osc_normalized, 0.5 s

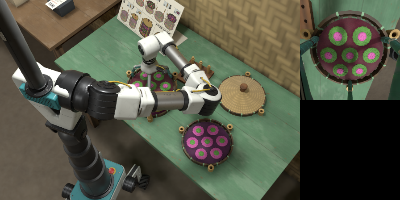R 419 -190 108, 0 0 -100, -75 66 0, 175, tips 0 -109 189, 93 55 189, -95 55 189. Base. Camera -456 -613 1494, 48 24 -84, 38 -92 -5

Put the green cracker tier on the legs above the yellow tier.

[-0.002, 0.005, -0.031, 0.005, -0.011, 0.000, -1.00, 0.000, 0.000, 0.000, 0.007, -0.009, 0.003, 0.000, 0.000, 0.000, 0.000, 0.000, 0.000]
